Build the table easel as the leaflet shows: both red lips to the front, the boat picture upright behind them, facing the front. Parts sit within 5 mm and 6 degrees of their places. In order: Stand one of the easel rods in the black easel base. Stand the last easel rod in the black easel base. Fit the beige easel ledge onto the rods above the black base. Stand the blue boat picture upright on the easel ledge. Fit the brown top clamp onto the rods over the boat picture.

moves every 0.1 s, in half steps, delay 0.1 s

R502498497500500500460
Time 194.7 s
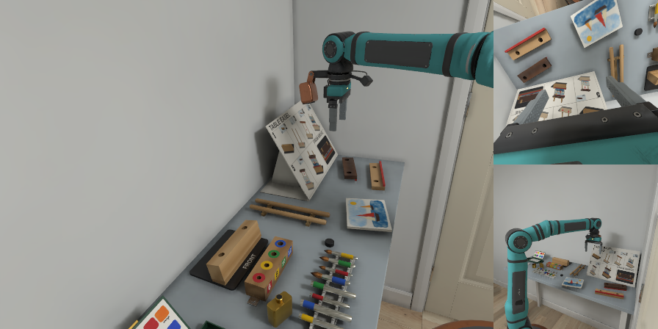C525 R569580493500600500453500412110

R498508487501500503460
R493526471505498507460
R487548449508498511460
R483566431512498516463
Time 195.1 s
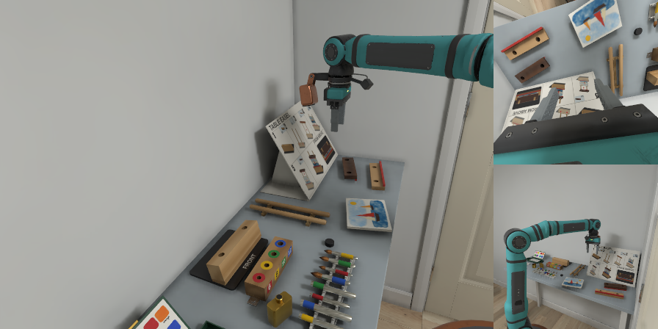C525 R568584490497600502453500412047

R477578421513498518500
R477584418512498520500
R476586416511498522500
R478586417511498522500
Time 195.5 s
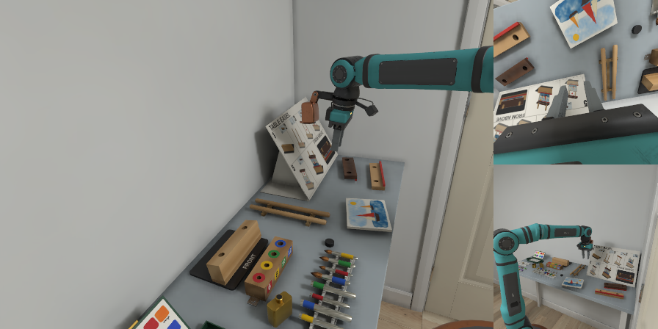C525 R563599477486599509454501411031

R477586414511498522500
R476584416509500521500
R476586420509500521500
R476586427507500520500
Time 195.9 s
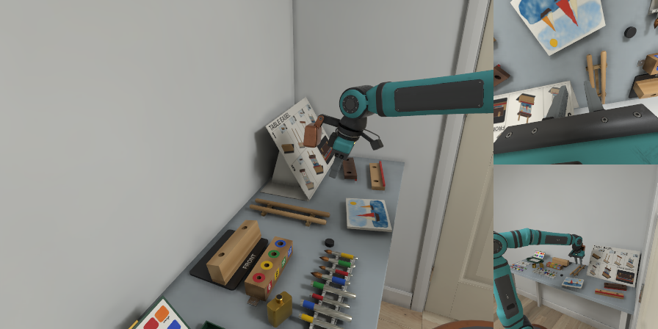C525 R559614463474595515454501411031

R475586445505500516500
R475582470503500511500
R477570492
R483552502
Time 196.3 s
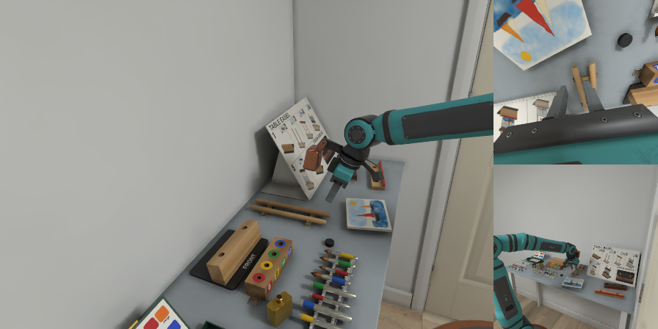C525 R555627456468593517454501411031

R490530501
hold
R500502500
hold
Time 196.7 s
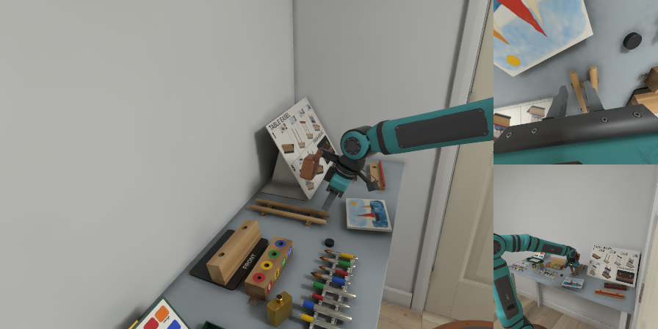C525 R553633456467593517454500411031

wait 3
R501496498
R501494498
hold
R503496499
hold
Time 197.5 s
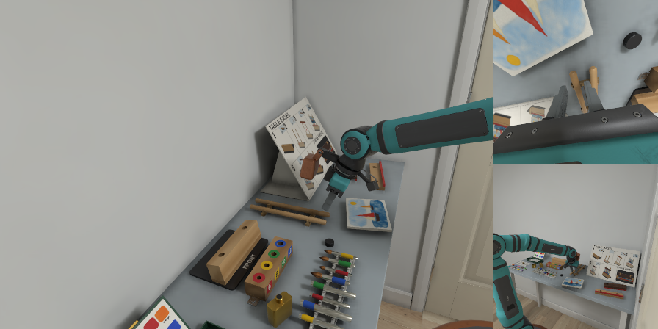C525 R553632456467593517454500411031

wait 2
R496516503
R489534508
R485548510
R485548510499502502500
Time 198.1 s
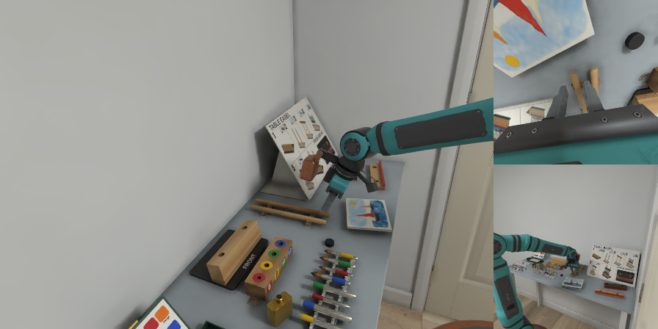C525 R552636457467593517454500411031

R489538508
R491526504
R495514502
hold
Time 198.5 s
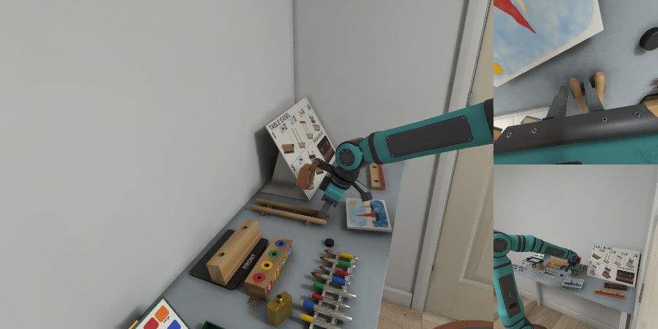C525 R550643459467593517453500412031

hold
hold
R501498498500500500468
hold
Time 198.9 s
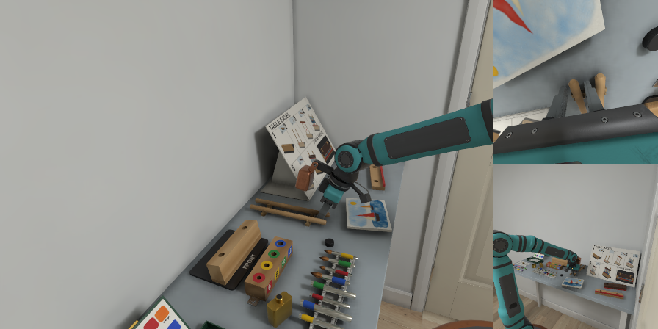C525 R549643459467593517453500412030

hold
hold
R501494498
R501470498
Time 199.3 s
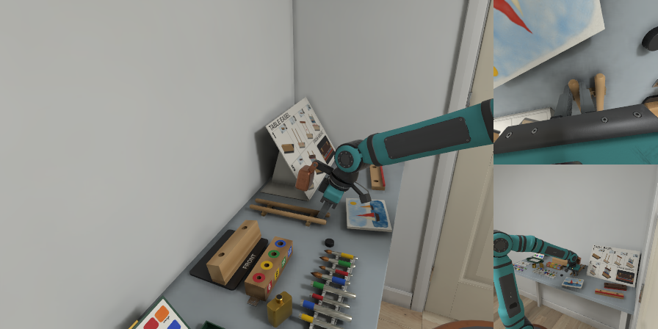C525 R549643459467593517453500412014

R499440497
R492412489495508504500
R485402478488518509500
R476408469481528514500
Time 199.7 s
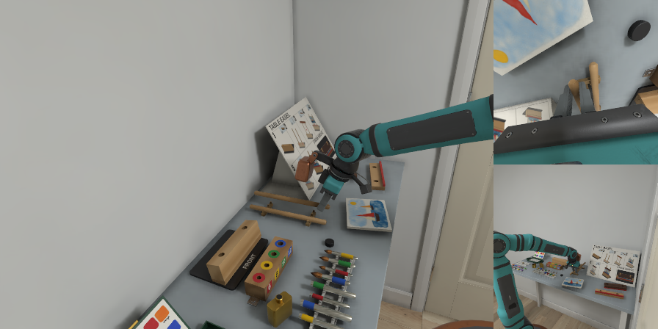C525 R548631457466592516450497414014

R470418463475534516500
R465430460473536515500
R462434461472536514500
R461438460472534514500
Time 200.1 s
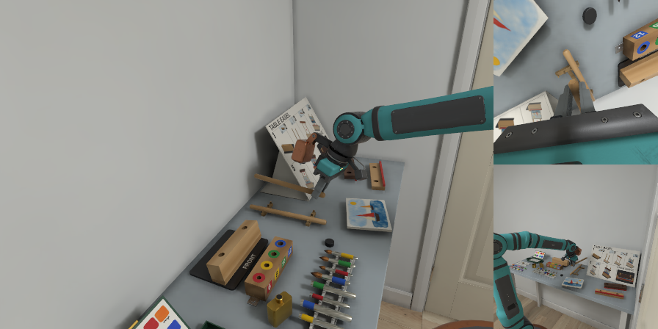C525 R543620452461591511436482425014

R460438462472534514500
R457442462472534514500
R456442464470534513500
R456444464468532512500
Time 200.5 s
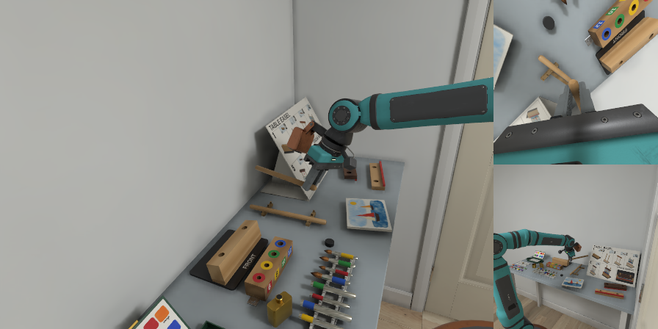C525 R535608445455589504423463448014

R456442464468532512500
R455444466468532512500
R453446465467532509500
R451448464466532508500
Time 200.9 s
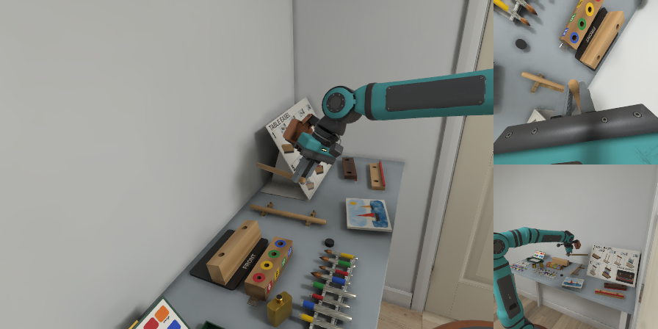C525 R527599439449586497418450472014

R450448463466530508500
R450448466466530508500
R450450466464528507500
R448452466462528506500
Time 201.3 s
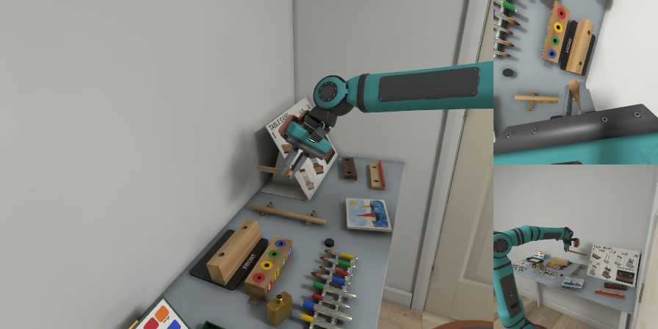C525 R518591433444582489418443498014

R448454466463528505500
R447454468463528505500
R445454467461526504500
R444456469460526503500
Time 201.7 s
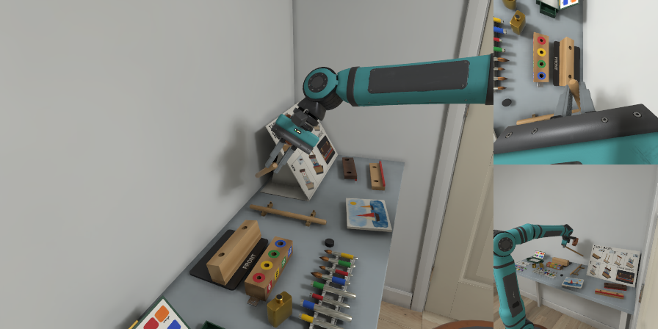C525 R508583428439577481421443525014

R444458469461524501500
R444456469461524501500
R442458468459524500500
R440460469459522500500
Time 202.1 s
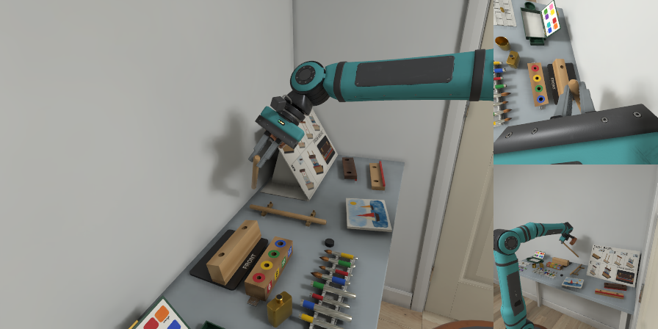C525 R498576423435571472427452549014

R440462469458522497500
R439464471458520497500
R439464471459520496500
R438466472457518495500
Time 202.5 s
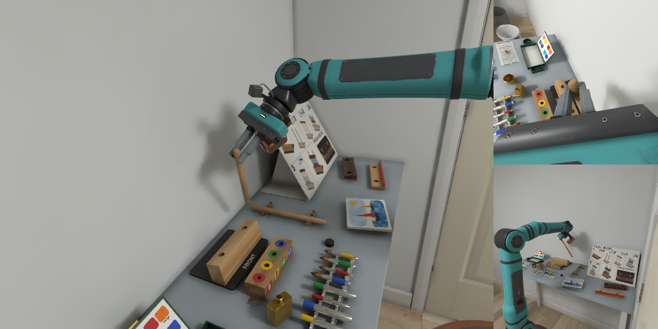C525 R487570418432564464434468568014

R436466471457518495500
R435468473456516494500
R433470472456516492500
R432474474456514492500
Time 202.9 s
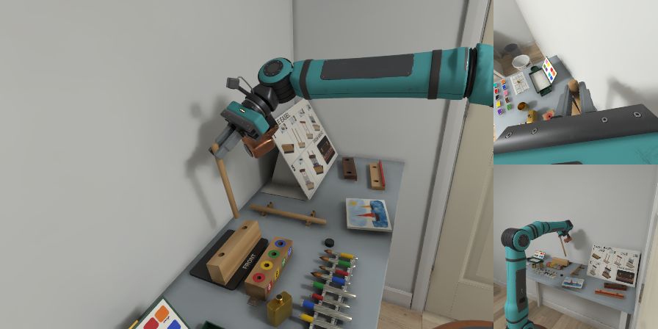C525 R475565414430556456441490580014

R431480476456512492500
R439500478461510492500
R450520479465508492500
R472534485478506495500
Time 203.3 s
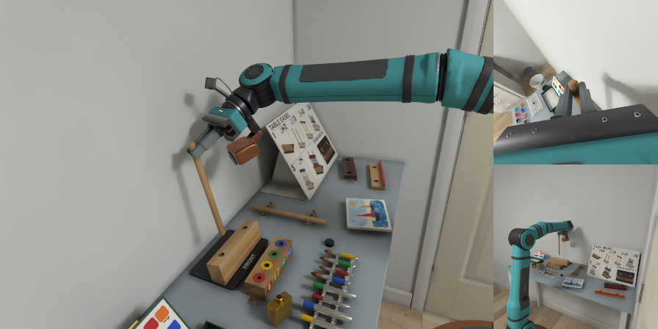C525 R465564410430549448446511584014

R491536491
R505526496
hold
hold
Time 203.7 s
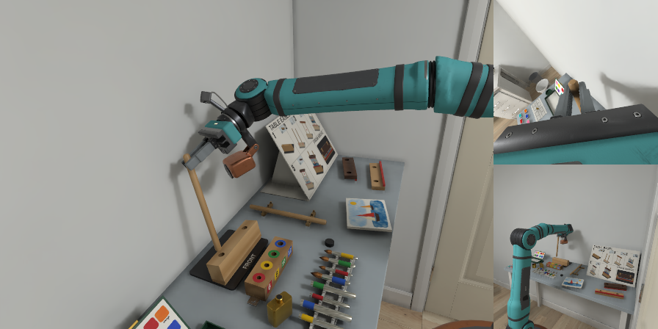C525 R463570409429546446448518584014

hold
hold
R504506500498500499500
R504514500
R507520499
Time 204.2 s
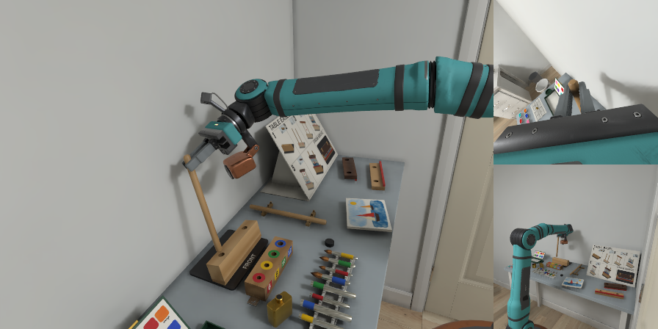C525 R463571409430546446448518584014

R505522498
R509526496
R509534496
R510542494
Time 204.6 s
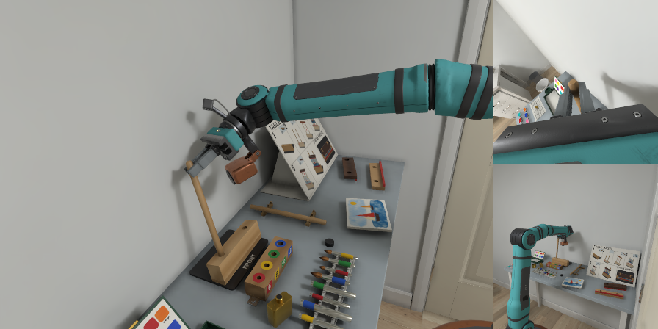C525 R464575409430546446448519583014

R512544495
R509538496
R508526498
R505514498
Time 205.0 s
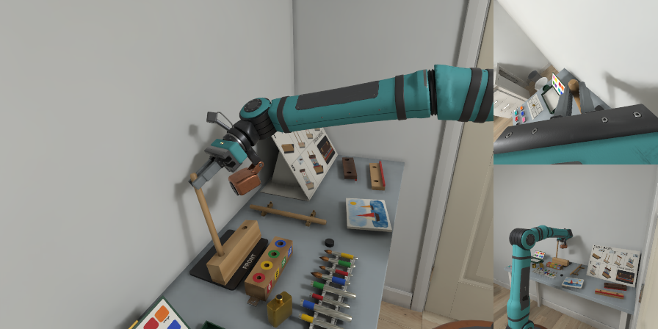C525 R465582408430546446448518583014

hold
hold
hold
R503498499500500500500
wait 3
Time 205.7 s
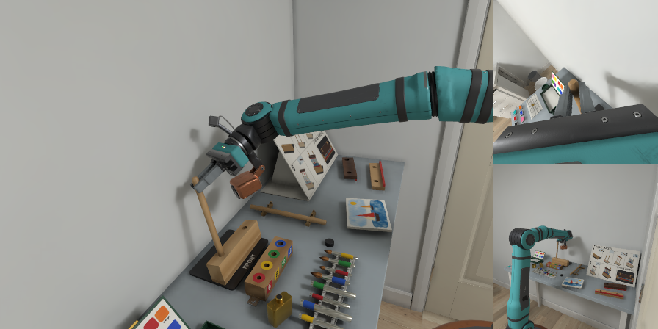C525 R466584408429546446448518584014

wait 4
R503498499500500500518
hold
hold
hold
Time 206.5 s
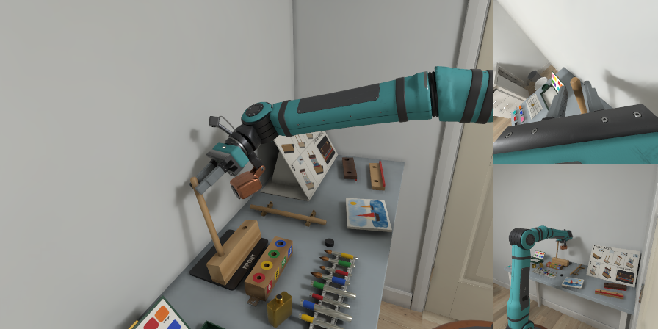C525 R466584408429546446448518584032

hold
R513490509
R533478523
R555474537506498501500
R569480545517494502500
R571496541528490507500
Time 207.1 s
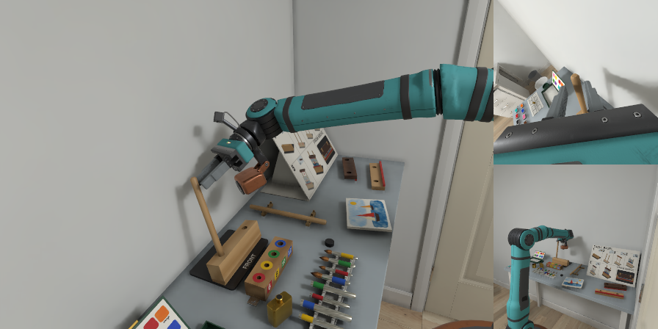C525 R471581412430547446448517584032

R564512533536486509500
R555522524543484510500
R551526519544482508500
R551528519544482508500
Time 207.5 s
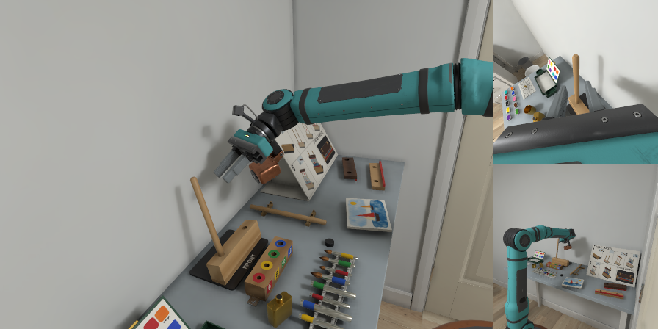C525 R482583418431554452441496580032

R551530519544480508500
R550528521544480508500
R551528519543480505500
R550528521543478505500
